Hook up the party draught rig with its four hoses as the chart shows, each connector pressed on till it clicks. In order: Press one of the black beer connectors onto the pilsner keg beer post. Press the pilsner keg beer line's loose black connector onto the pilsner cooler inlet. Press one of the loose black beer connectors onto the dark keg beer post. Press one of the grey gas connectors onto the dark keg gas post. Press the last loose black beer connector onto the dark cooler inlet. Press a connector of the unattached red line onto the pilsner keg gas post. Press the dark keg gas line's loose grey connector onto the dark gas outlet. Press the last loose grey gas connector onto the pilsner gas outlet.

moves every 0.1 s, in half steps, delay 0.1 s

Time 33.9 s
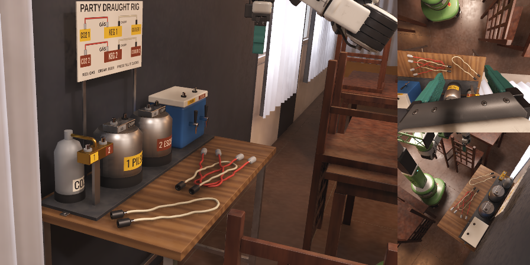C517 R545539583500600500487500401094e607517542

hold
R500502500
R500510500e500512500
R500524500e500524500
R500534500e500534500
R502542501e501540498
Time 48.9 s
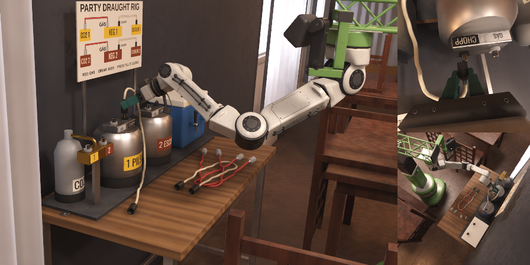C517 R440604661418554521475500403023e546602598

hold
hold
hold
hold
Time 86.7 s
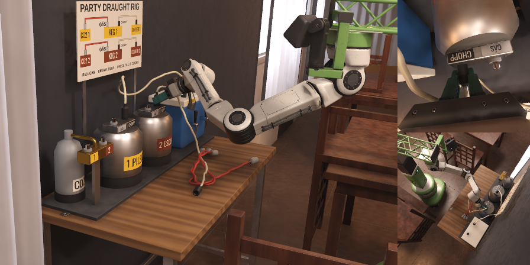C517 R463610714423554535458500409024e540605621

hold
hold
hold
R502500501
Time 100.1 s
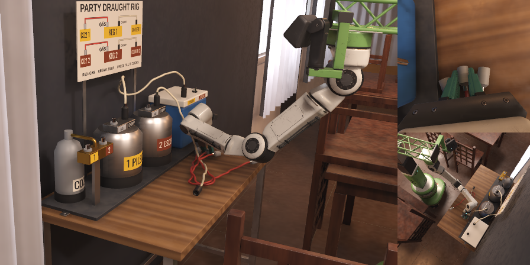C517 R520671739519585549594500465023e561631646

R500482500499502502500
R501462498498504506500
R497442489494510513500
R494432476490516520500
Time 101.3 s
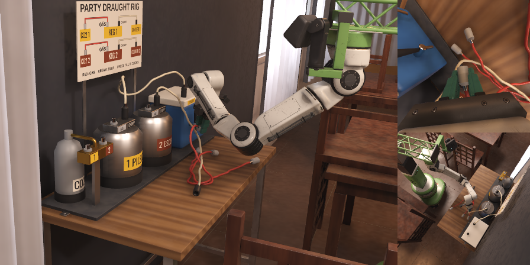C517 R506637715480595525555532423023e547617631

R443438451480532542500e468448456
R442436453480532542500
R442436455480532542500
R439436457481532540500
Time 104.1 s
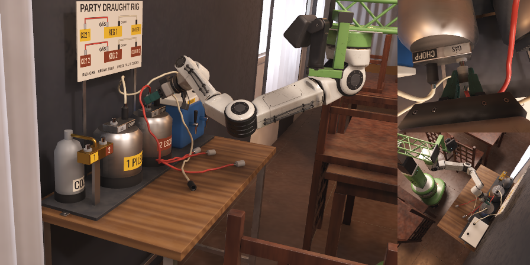C517 R456607698421553531464500407023e539595607

R502508501
R502512501
R504512499
R504514499
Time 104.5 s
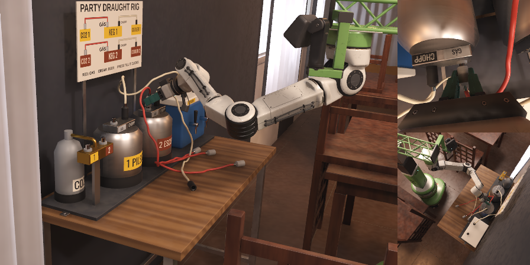C517 R456608697421552531464500407023e540597607

R504516499
R504520499
R504524499
R504528499
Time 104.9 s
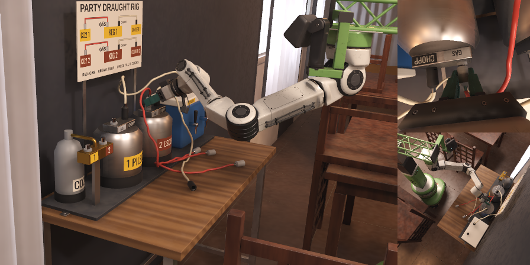C517 R456609697420551532463500407023e540598607

R504530499
hold
R504526499
R504520499
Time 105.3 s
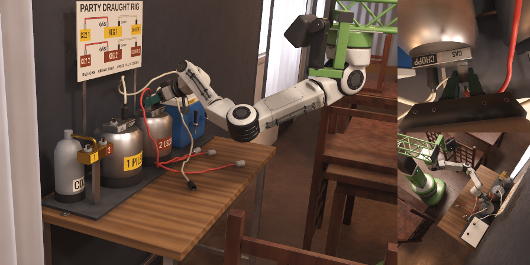C517 R456609697419550532463500407023e541598606

R504516499
R502510501
R502506501e494486500
R502500501
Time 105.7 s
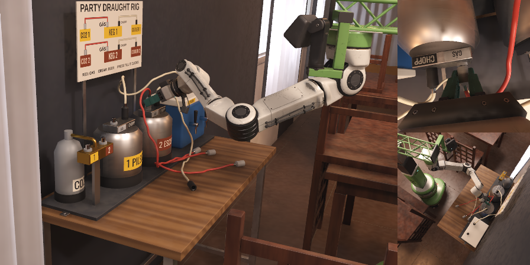C517 R456609698421552531463500407023e540597607

R502498501
R502496501
hold
hold
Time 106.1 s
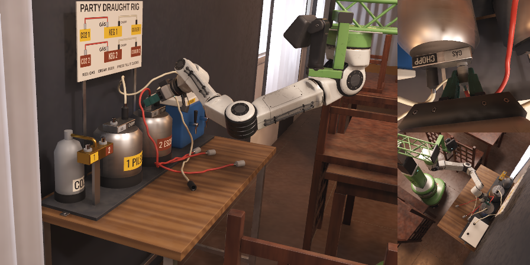C517 R456609698421553531464500407023e540596607

R502498501
R504504499
R504508499
R504512499
R504516499
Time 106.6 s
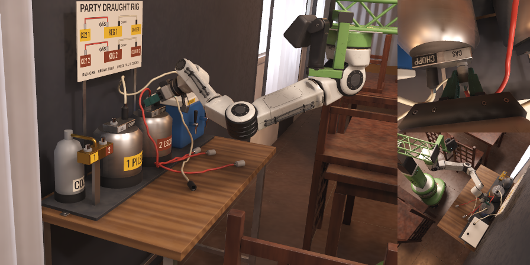C517 R456609698421552531464500407023e540596607

R504522499
R504526499
R504530499
R504534499
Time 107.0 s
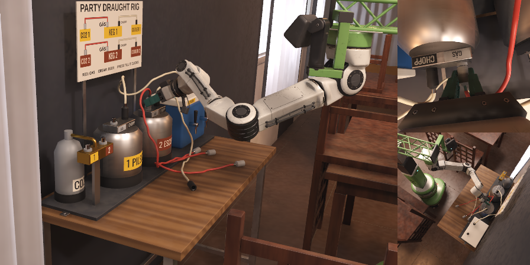C517 R456609697420550532463500407023e541598606

R504534499
hold
R504528499
R504522499
R504518499
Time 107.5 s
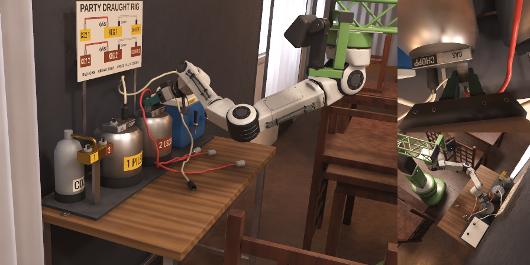C517 R456610698419550532463500407023e541598606

R504512499
R504508499
R502502501
R502496501
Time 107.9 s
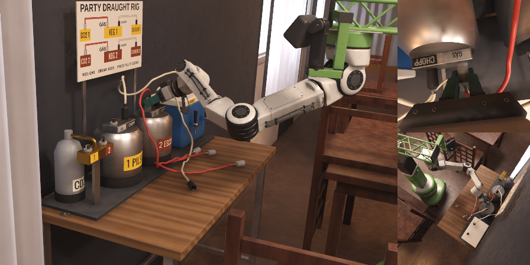C517 R456610698420552531463500407023e540597607

R502494501
hold
hold
hold
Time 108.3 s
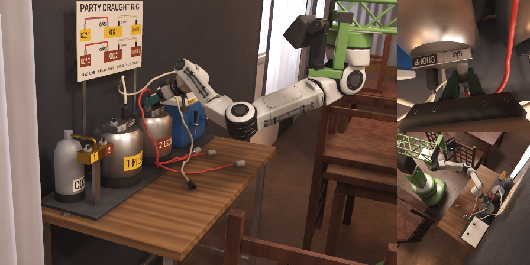C517 R456610698421554531464500407023e540597607

R504498499
R504502499
R504508499
R504512499
R504516499
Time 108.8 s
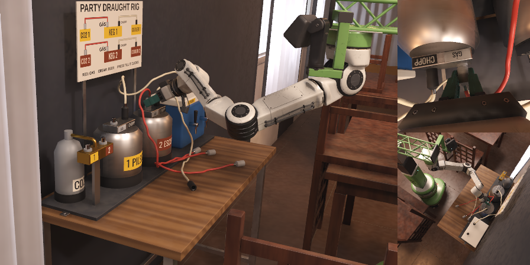C517 R456610698421552531464500407023e540597607

R504520499
R504524499
R504528499
R504530499
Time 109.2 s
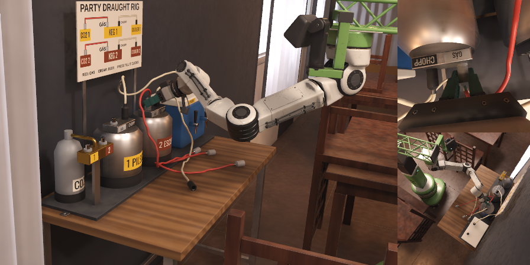C517 R456610698420550532463500407023e541598607

hold
hold
R504526499
R504520499e498494499
R504516499
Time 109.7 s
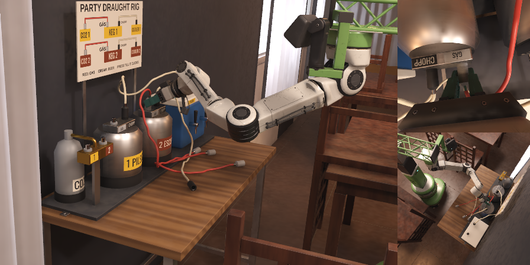C517 R456610698420551532463500407023e541598606

R504510499
R504506499
R502500499
R502496501
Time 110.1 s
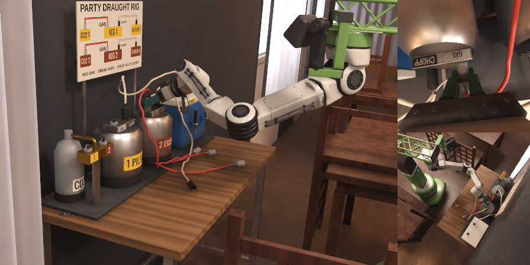C517 R456610698421552531463500407023e540597607

R502492501
hold
hold
R502498501500500500500
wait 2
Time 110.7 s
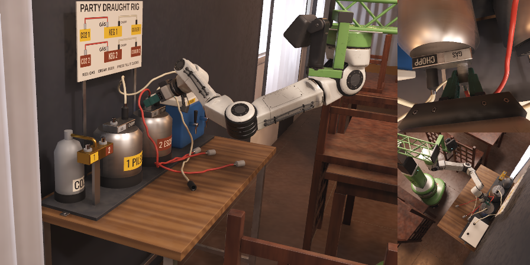C517 R456610698422554531464500407023e540596607

hold
R500498500
hold
hold
hold
R500498500500500500515
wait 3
R502502501
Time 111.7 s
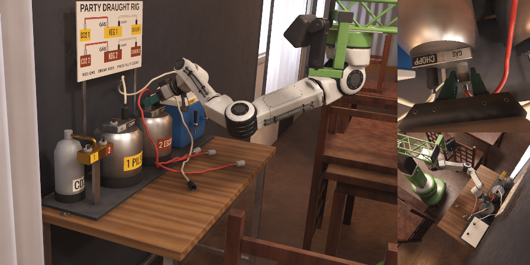C517 R456609698422554531464500407038e540596607

hold
R502498499
R512488495501502502500
R523480490
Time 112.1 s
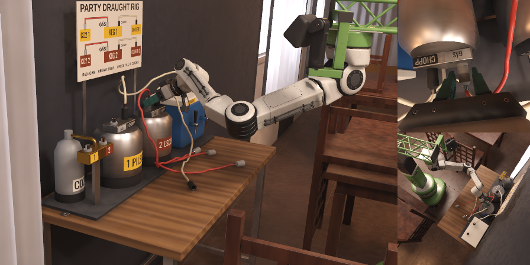C517 R457609697422554531463500407038e540596607

R537478485496502499500
R546482482491506495500
R550496474482514489500
R550514468473520484500e501466465
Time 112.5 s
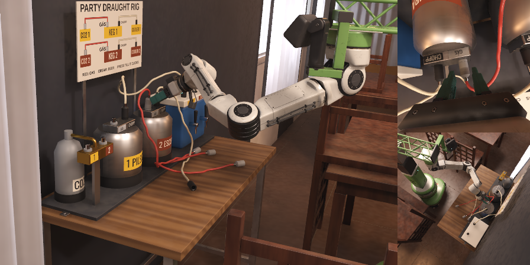C517 R465605694424556532460497408038e541596603

R550526468466524480500
R551532466461528477500
R549534466461530477500
R547534465461530477500
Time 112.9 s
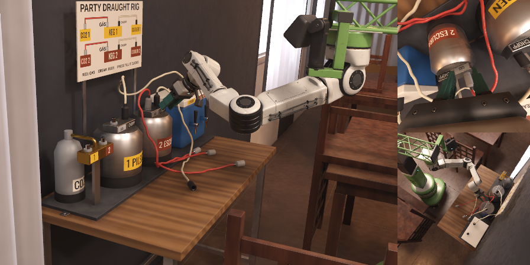C517 R476612686440575527440480422038e541587595

R547534463461528477500
R549534464459528476500
R550534462459530476500
R550532462459530476500e491464504
